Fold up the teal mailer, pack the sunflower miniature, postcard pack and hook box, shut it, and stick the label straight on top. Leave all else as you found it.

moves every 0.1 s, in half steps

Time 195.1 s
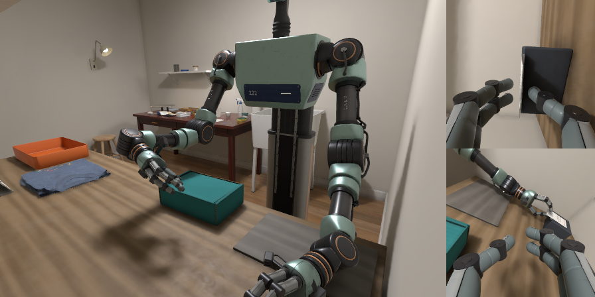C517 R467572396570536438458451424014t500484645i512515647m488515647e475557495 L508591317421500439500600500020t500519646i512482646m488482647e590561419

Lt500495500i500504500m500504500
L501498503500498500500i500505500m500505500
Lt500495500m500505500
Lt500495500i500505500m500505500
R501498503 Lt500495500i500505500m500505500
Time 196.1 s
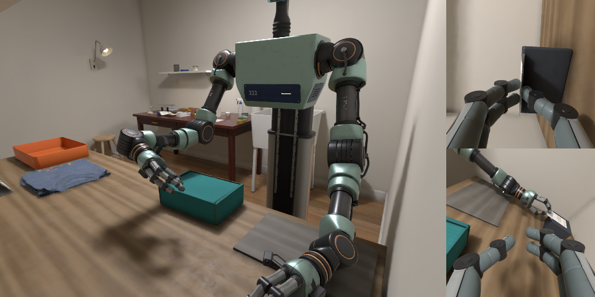C517 R467572396570536438458451424014t500484645i512515647m488515647e475557495 L508591318422500438500600500000t500508646i512493647m488493647e590561419

Lt500491494i500506496m500507496
Lt500487493i500509495m500510495
Lt500488494
Lt500489495i500508497m500509496
hold
hold
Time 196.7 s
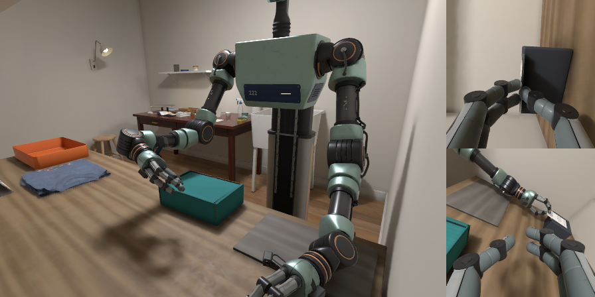C517 R467572396570536438458451424014t500484645i512515647m488515647e475557495 L508591317422500438500600500000t500506645i512493646m488494646e590561419

L503496503
L505486504
L509476509
L519466521
L527460534
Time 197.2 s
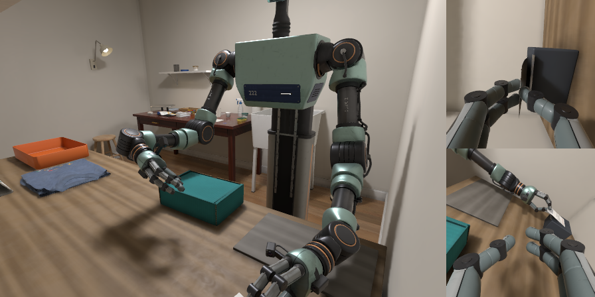C517 R467572396570536438458451424014t500484645i512515647m488515647e475557495 L511586320422500438500600500000t500506645i512493646m488494646e594563422

L528454541
L526456544500502500500
L519460556501504498500
L508464567502508496500
L492476577502512495500
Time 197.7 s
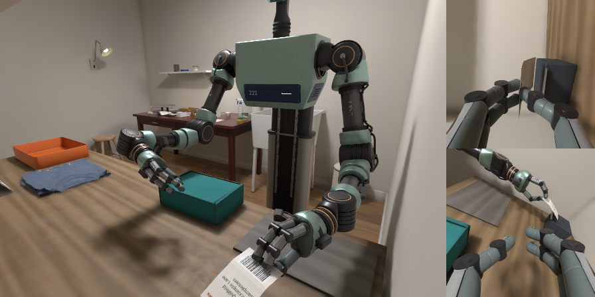C517 R467572396570536438458451424014t500484645i512515647m488515647e475557495 L515576335419503441503600501000t500506645i512493646m488494646e607568434

L477486582503514493500
L472492584505516493500
L470492583506516492500
L470492583504516491500
L473492582503516493500
